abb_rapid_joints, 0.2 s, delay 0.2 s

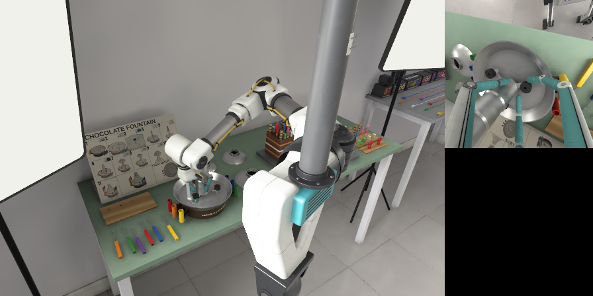R joints 94 35 -115 123 72 -91 32, 494 -175 101, 12 -36 -92, 53 81 -25, 45, tips 0 -29 199, 27 13 200, -24 14 199. Torso joints 402. Base. Camera -227 484 907, 57 -63 -52, -74 -67 1
MoveAbsJ [93.8,35.0,-114.8,123.3,71.7,-91.1,32.1], vmax, fine, tool0;
g_MoveTo 44.6;
Set_thumb [0.0,-28.7,199.1];
Set_index [26.6,12.9,199.7];
Set_middle [-24.1,14.0,199.0];
Set_torso [401.6];
Set_base [0.0,0.0,0.0];

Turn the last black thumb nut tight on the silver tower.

MoveAbsJ [91.9,34.0,-111.8,120.4,71.7,-93.0,56.5], vmax, fine, tool0;
g_MoveTo 43.7;
Set_thumb [0.0,-28.3,199.1];
Set_index [23.0,14.9,198.9];
Set_middle [-24.2,14.0,198.9];
Set_torso [398.6];
Set_base [0.0,0.2,0.0];
